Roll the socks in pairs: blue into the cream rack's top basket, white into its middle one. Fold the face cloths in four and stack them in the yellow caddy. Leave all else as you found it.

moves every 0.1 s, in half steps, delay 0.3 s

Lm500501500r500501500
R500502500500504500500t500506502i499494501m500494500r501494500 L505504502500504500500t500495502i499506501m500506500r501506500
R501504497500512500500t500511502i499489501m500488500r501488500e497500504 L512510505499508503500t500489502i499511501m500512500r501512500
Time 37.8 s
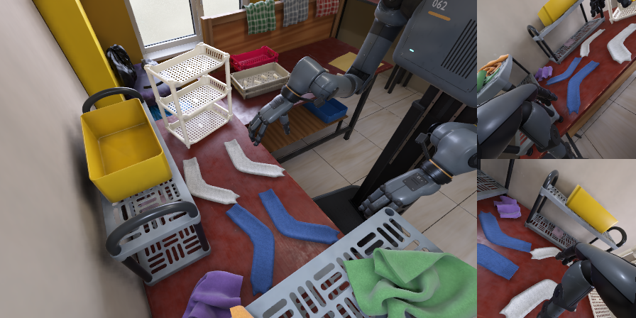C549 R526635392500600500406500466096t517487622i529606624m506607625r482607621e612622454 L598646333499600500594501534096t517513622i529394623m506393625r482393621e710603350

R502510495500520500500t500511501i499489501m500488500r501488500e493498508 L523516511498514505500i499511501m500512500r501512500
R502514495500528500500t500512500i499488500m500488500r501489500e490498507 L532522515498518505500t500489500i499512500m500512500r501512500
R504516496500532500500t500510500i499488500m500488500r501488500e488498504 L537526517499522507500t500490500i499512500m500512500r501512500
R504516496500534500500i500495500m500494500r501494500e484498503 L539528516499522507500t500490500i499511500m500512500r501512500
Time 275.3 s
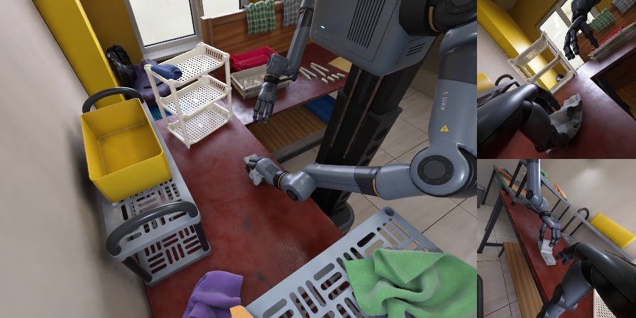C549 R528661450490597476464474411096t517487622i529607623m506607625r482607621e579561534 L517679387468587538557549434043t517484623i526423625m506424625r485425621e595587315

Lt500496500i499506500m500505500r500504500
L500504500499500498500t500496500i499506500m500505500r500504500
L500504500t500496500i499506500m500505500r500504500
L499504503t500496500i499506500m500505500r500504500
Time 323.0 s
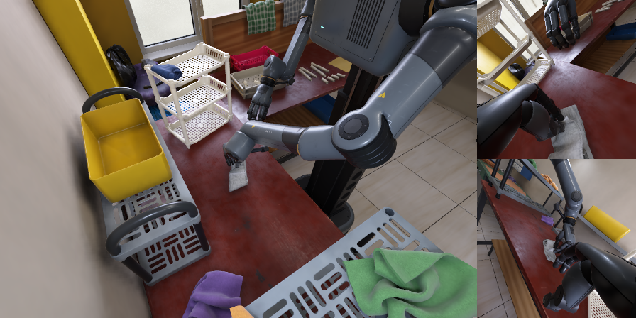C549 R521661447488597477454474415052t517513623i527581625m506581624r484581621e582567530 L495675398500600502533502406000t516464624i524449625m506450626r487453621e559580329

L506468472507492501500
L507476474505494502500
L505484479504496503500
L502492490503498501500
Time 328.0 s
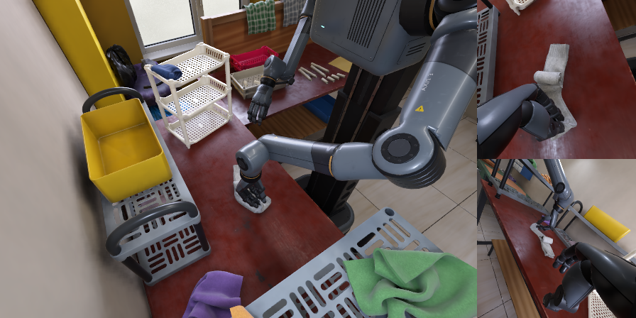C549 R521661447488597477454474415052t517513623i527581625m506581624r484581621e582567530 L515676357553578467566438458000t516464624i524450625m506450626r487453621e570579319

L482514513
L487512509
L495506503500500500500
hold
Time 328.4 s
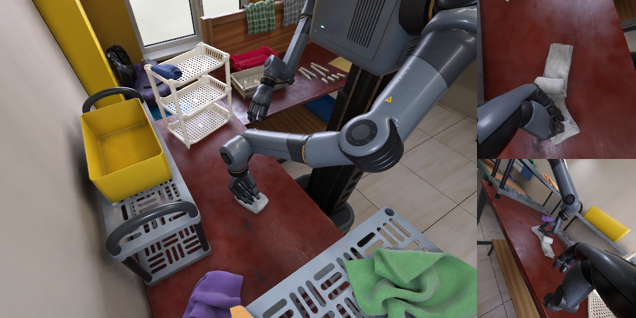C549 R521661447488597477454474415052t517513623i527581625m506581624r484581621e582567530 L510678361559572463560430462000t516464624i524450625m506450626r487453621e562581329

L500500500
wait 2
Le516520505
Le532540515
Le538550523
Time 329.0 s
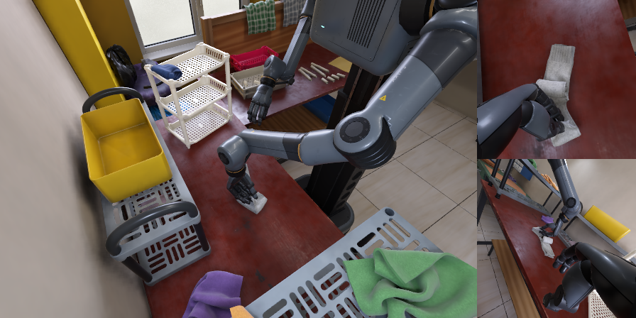C549 R521661447488597477454474415052t517513623i527581625m506581624r484581621e582567530 L509679362559572463560430462000t516464624i524450625m506450626r487453621e561582330

Le537548531
Le536546538
Le533542544
Le530540548
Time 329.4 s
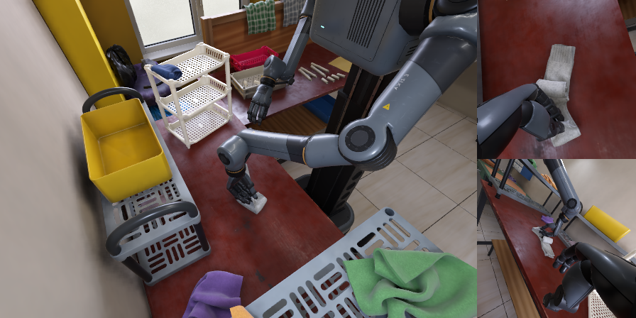C549 R521661447488597477455474415052t517513623i527581625m506581624r484581621e582567530 L509679361559572463560430461000t516464624i524450625m506450626r487453621e566589333

Le527534549
hold
L500500500e504508513
hold
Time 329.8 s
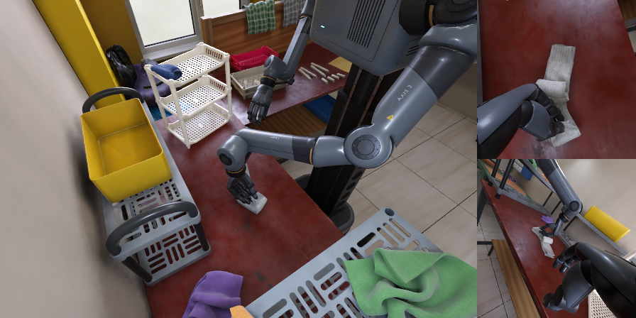C549 R521661447488597477454474415052t517513623i527581625m506581624r484581621e582567530 L509679361559572463560430461000t516464624i524450625m506450626r487453621e575600345

hold
hold
hold
Le507508519
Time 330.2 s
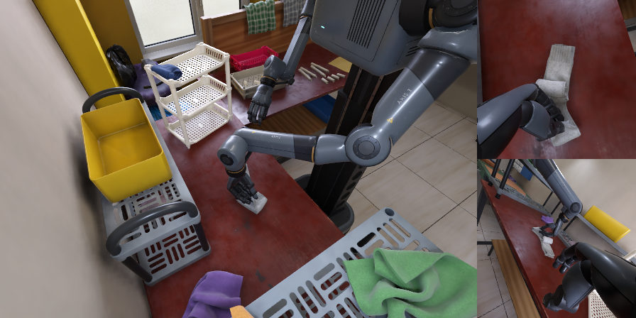C549 R521661447488597477454474415052t517513623i527581625m506581624r484581621e582567530 L509679361559572463560430461000t516464624i524450625m506450626r487453621e576601347

Le511516537
Le513516545
Le509512540
hold
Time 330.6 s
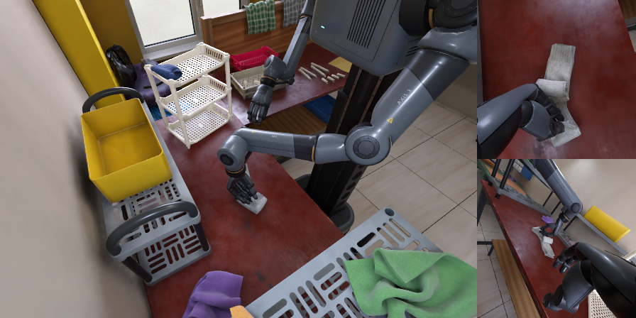C549 R521661447488597477454474415052t517513623i527581625m506581624r484581621e582567530 L509679361559572463560430462000t516464624i524450625m506450626r487453621e576601348

hold
L500500500501500502500
L498502501508500512500t502486496i500505498m500503498r500497501
L498504501513500522500t501499498i501493500m500491499r499492500e538508468
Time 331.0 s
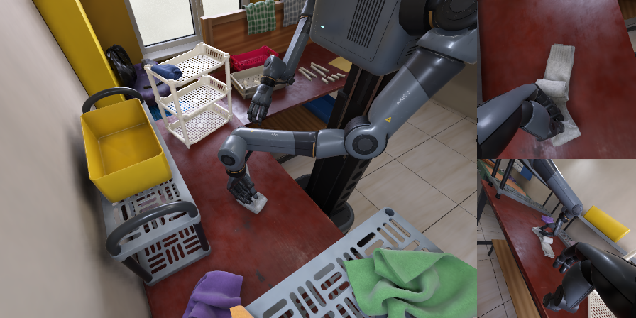C549 R521661447488597477455474415052t517513623i527581625m506581624r484581621e582567530 L509679361559572463560430462000t516464624i524450625m506450626r487453621e578604356

L500502500517498525500t501511499i502481500m500480499r498481501e548508456
L502500499518498527500t501516500i502479500m500479499r498480500
L500500500518500527500t500516501i502482500m500484500r499486500
L500502500518500527500t500508500i501492500r499491499
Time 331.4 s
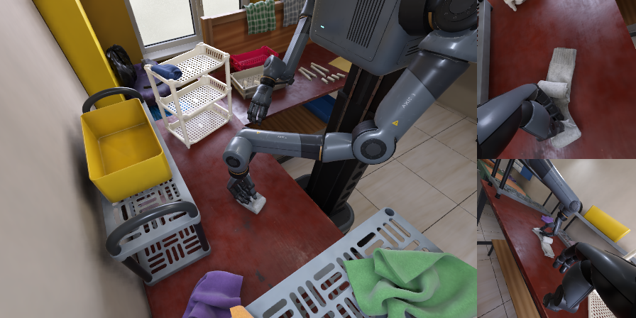C549 R521661447488597477455474415052t517513623i527581625m506581624r484581621e582567530 L508680362549582469569442456005t517465623i524444625m506443625r487445621e585605350

L500502500517500525500i500496500m500496500r499494500
L500502500517500525500i500497500
L499502498518500527500m500498500r500498500
L501502497518500527500i500499500m500500501
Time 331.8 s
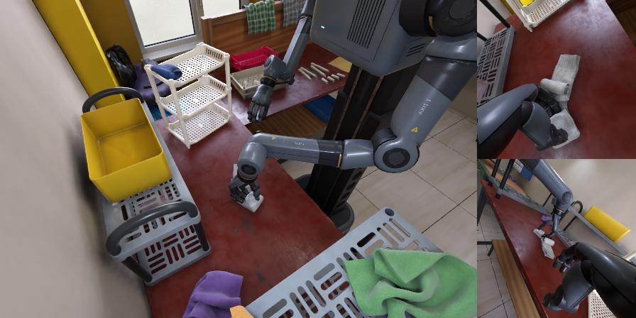C549 R521661447488597477454474415052t517513623i527581625m506581624r484581621e581567530 L508680362533592479578461451034t517479624i526429624m506428624r485430621e593607348

L502500499518500527500m500501500
L502500499518500527500i500501500
L504500498518498527500
L507500496515498526500
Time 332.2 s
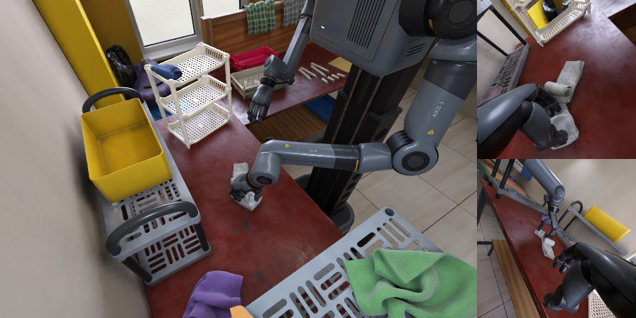C549 R521661447488597477454474415052t517513623i527581625m506581624r484581621e581567530 L507681363512599493583486447037t517480623i526426624m506426625r485427621e606608346

L504492496512500519500
L503486496508500512500
L503478496509500513500
L508476494511500517500
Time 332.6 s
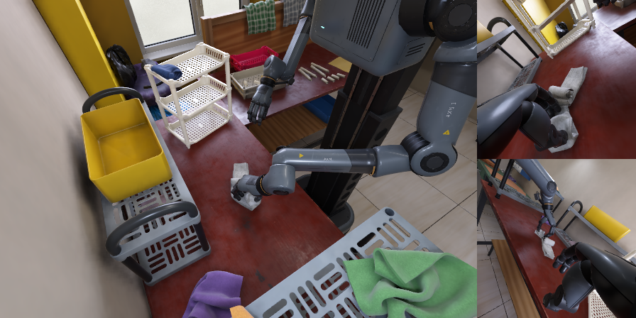C549 R521661447488597477455474415052t517513623i527581625m506581624r484581621e581567530 L507680363494600504584507447036t517480623i526427624m506427624r485427621e614607345

L514482488514504520500
L521494483515508522500
L524500477514510520500
L523500475512512516500
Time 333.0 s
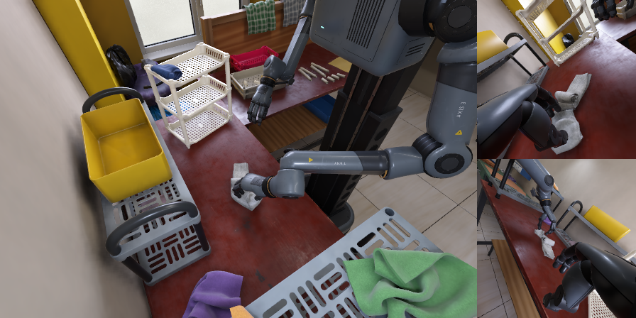C549 R521661447488597477454474415052t517513623i527581625m506581624r484581621e582567530 L508676362484598510583519447036t517480623i526427624m506427624r485427621e618606343

L522500473510514511500
L523500475509514509500
L520500481507512505500
L514500488504508504500e498494492
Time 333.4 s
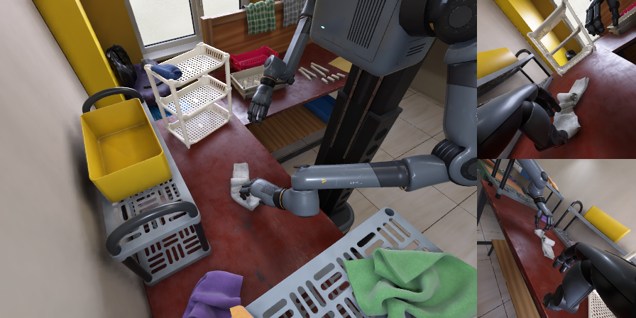C549 R521661447488597477455474415052t517513623i527581625m506581624r484581621e582567530 L513675357472593522574536443036t517480623i526427624m506427624r485427621e623600332

L506500495
hold
hold
L495504507503498501500
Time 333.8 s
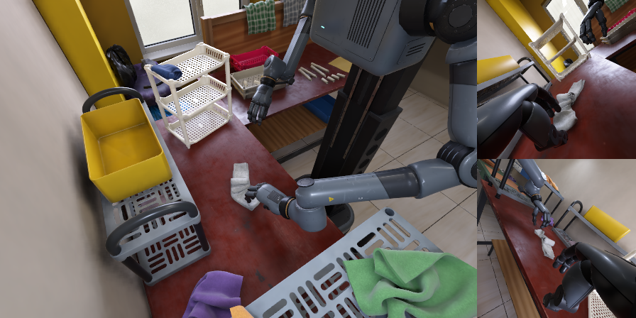C549 R521661447488597477454474415052t517513623i527581625m506581624r484581621e582567530 L516675354469592526569540440036t517480623i526427624m506427624r485427621e623599330

L490506516504496503500
L486510518504496503500
L488514517502496504500
L490518512
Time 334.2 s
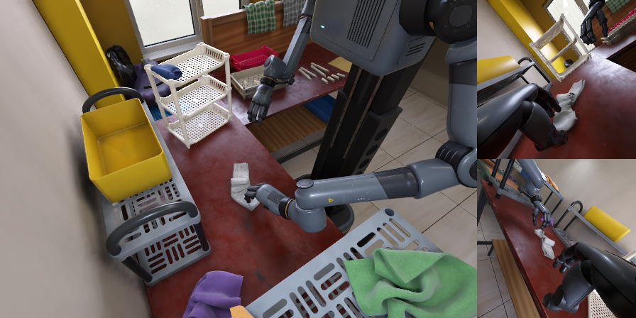C549 R521661447488597477454474415052t517513623i527581625m506581624r484581621e582567530 L515676355468591527569542441036t517480623i526427624m506427624r485427621e623600331

L494520510
L496512504
hold
hold
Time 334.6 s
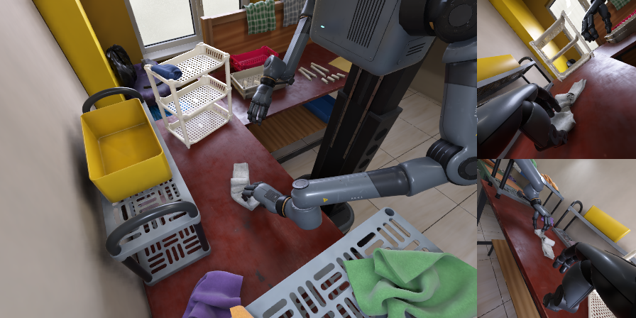C549 R521661447488597477454474415052t517513623i527581625m506581624r484581621e582567530 L513680358466590527570543443036t517480623i526427624m506427624r485427621e620602335

hold
L500502500499500498500t500496500i500504500m500505500r500505500
L500504500
L498504501499500498500i500504500r500505500
L498502501499500498500t500497500i500504500m500505500r500505500
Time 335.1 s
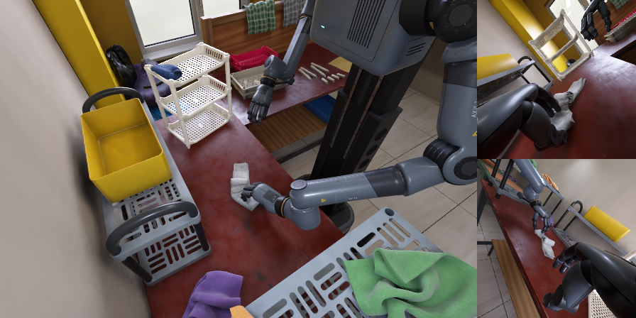C549 R521661447488597477454474415052t517513623i527581625m506581624r484581621e582567530 L513680358467590527570543443034t517479623i526428624m506428624r485427621e620602335

L498504501498500496500t500497500i500504500m500505500r500505500
Li500504500r500505500
L498504501497500499500t500497500i500504500m500505500r500505500
L498504501497500499500i500504500m500505500r500505500
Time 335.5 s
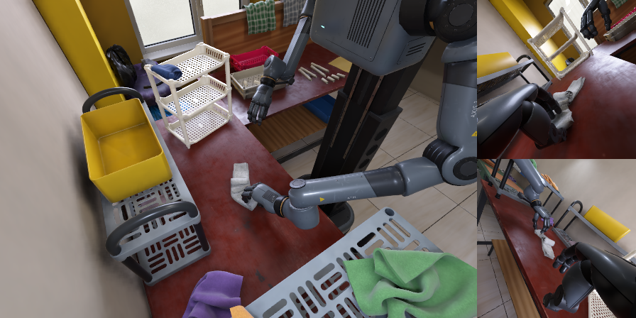C549 R521661447488597477455474415052t517513623i527581625m506581624r484581621e582567530 L512681359469591526571541442024t517474623i525433624m506435624r486434621e619602334

L499504503498500496500t500498500i500504500m500505500r500505500
L499504503t499498501i500504500m500505500r500505500
L499504503499500498500t500498501i500504500m500505500r500505500
L498506501497500499500t500498501i500504500m500505500r500505500
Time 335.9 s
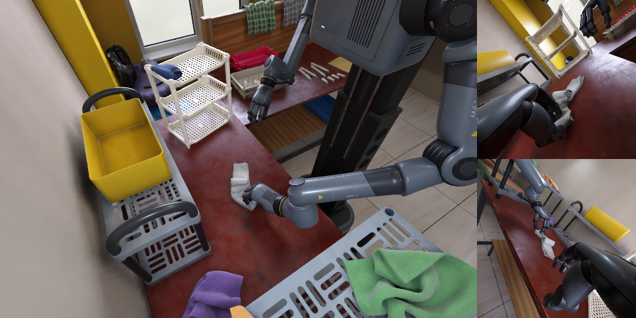C549 R521661447488597477455474415052t517513623i527581625m506581624r484581621e582567530 L512681359470592525571539442015t517470623i525438624m506440625r486440621e618602334

Lt500496500i500505500m500505500r500505500
L496506502499500498500t500496500i500505500m500505500r500505500
Lt500496500i500505500m500505500r500505500
Lt500497501i499505500m500506500r500505500
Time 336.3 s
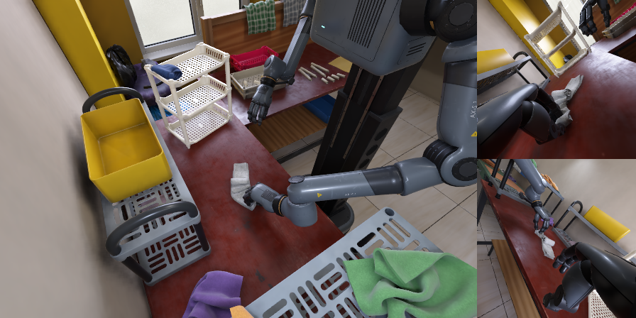C549 R521661447488597477455474415052t517513623i527581625m506581624r484581621e582567530 L512682359471593524572538441006t517466623i525442625m506445625r487445621e618602333

Lt500496500i499506499
L501504502t499500500i499507499m500504499
Lt500494498i500506498m500505497
Lt501487496i499509497m500507497
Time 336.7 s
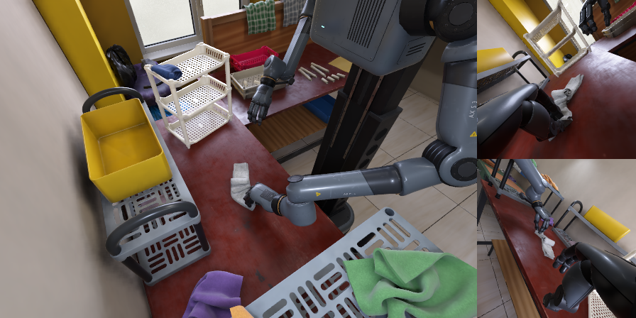C549 R521661447488597477455474415052t517513623i527581625m506581624r484581621e582567530 L512682359472593524572537441000t517463624i524446626m506449626r487452621e618602333

L502504499t502479493i499512495m500508496
L500498500496502497500t502479492
L496490502494504492500t502479492
L493478504488508486500i499513495
L492474502484510481500
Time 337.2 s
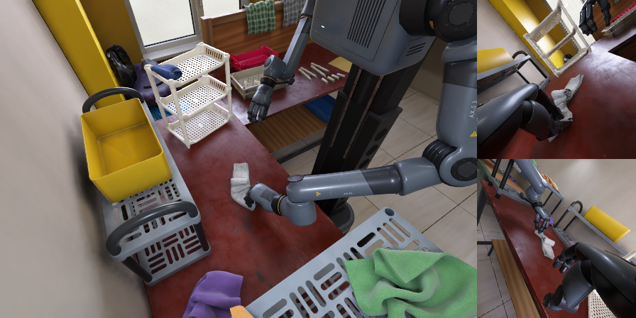C549 R521661447488597477454474415052t517513623i527581625m506581624r484581621e582567530 L512682359472593524572537441000t517463624i524447625m506450626r487452621e618602333

L488476504481512480500
L486482507479512479500
L484486512479512479500
L485488514479514479500
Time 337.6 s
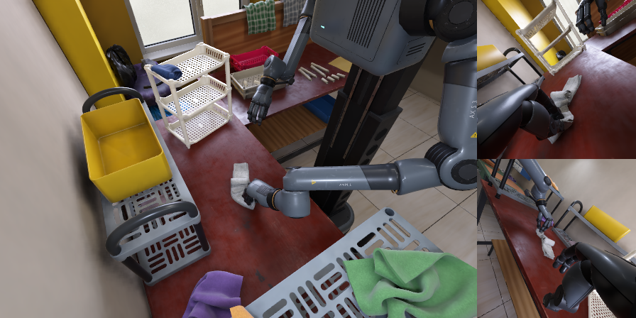C549 R521661447488597477454474415052t517513623i527581625m506581624r484581621e582567530 L511678359482597517572525435000t517463624i524447625m506450626r487453621e615600329

L483492515478516482500
L484494517478516482500
L484496517479516484500
L483498515479516484500
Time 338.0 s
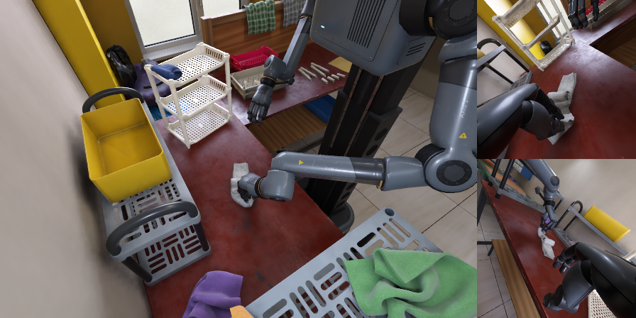C549 R521661447488597477454474415052t517513623i527581625m506581624r484581621e582567530 L508675361500600501566501425000t517463624i524448625m506450626r487453621e604599328

L485502514479518484500
L486502516478518486500
L486500518478518486500
L487502520478520486500
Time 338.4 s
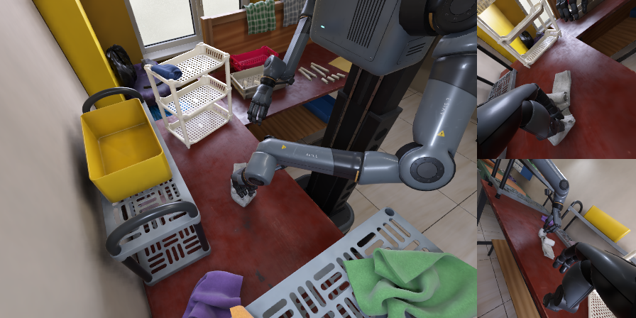C549 R521661447488597477454474415052t517513623i527581625m506581624r484581621e582567530 L505674364512598484555480419000t517463624i524448625m506451626r487453621e591598329

L486506522477520489500
L486508522478520491500
L489510519483518493500
L493508512489512496500
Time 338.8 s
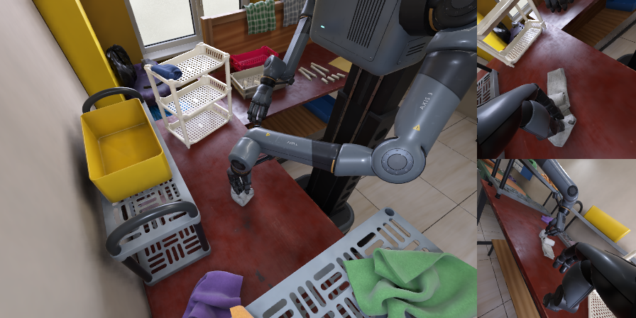C549 R521661447488597477454474415052t517513623i527581625m506581624r484581621e582567530 L502675367518592465540461417000t517463624i524448625m506451626r487453621e579597334

L496504506495506498500
hold
hold
hold
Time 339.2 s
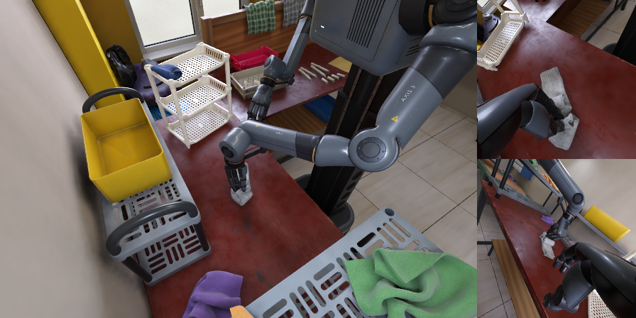C549 R521661447488597477454474415052t517513623i527581625m506581624r484581621e582567530 L500677370517587453529450418000t517463624i524448625m506451626r487453621e573596338

hold
hold
hold
hold
hold
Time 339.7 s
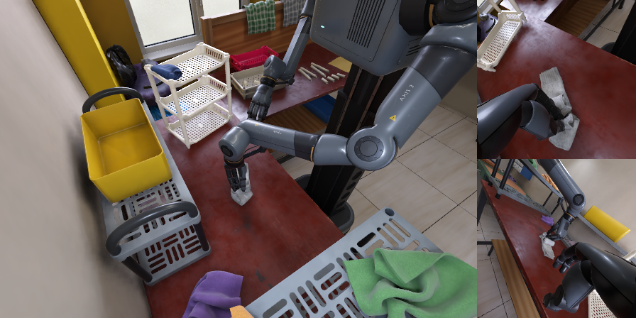C549 R521661447488597477454474415052t517513623i527581625m506581624r484581621e582567530 L500677370517587453529450418000t517463624i524448625m506451626r487453621e573596338

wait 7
L500496500511500504500
L499494503521500507500t501484494i499509496m500504497r500497500
L501496502529500510500t500495497i500498499m500495498r499492500
L501498502535500512500t500504499i501489500m500490498r499488500
L498498501535500512500t500507500i501490499m500488499r499491500
L499498503535500512500t500509501i501491499m500489500r499491500
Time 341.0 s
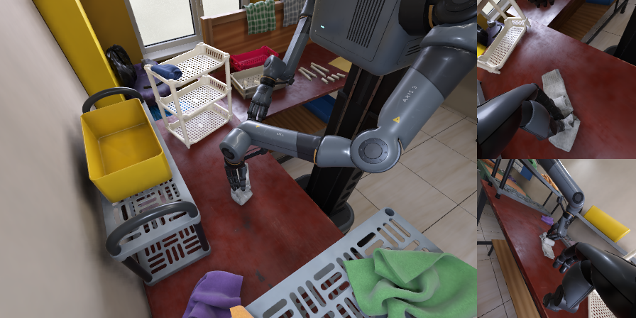C549 R521661447488597477454474415052t517513623i527581625m506581624r484581621e582567530 L500676371514592462531460414000t517463624i524447625m506450626r487451621e577596335

L499498503536500514500t500505501i500497500m500495501
L500498500533498513500
L500498500521498507500i500501500m500501500r500499500
Lt500499500
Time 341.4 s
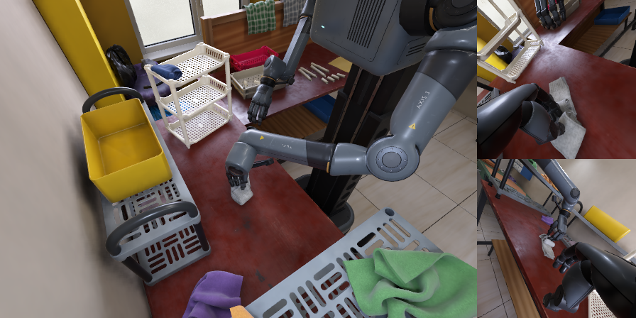C549 R521661447488597477454474415052t517513623i527581625m506581624r484581621e582567530 L499676372505599487533487407015t517469623i525437624m506437624r486439621e584598332

Li500501500
hold
L501500502502500499500t500503500i500497500m500497500r500497500
L501500502513500505500t500509500i501492500m500492500r499492500
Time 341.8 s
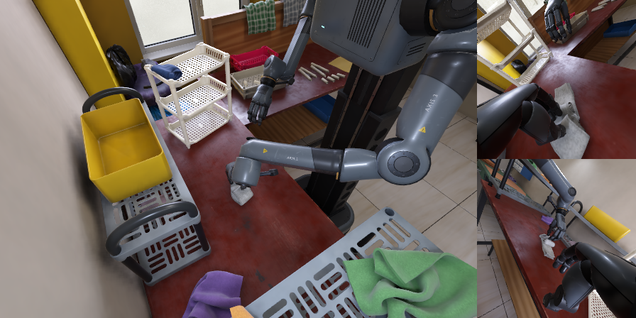C549 R521661447488597477455474415052t517513623i527581625m506581624r484581621e582567530 L499675372500600500534500406016t517469624i525437624m506437624r486437621e586598332

L499500503528500511500t500514500i501486500m500486500r499490500
L499500503535500512500t500513500i501488500m500488500r499489500
L499500503537500511500i501492500m500492500r499491500
L499500503535500512500
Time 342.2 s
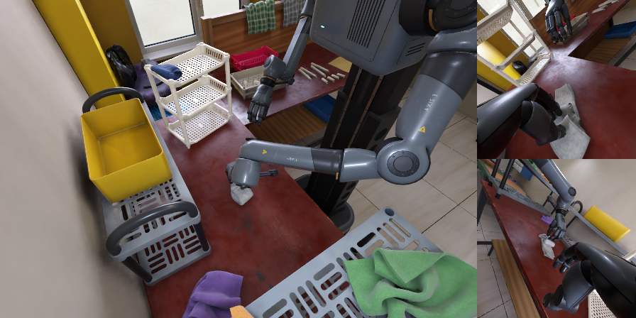C549 R521661447488597477454474415052t517513623i527581625m506581624r484581621e582567530 L499675373498600507534507406025t517474624i525432625m506432624r486432621e587599332

L497500504535500512500
L499498503532500511500
L499496503527500509500
L500492500516498505500
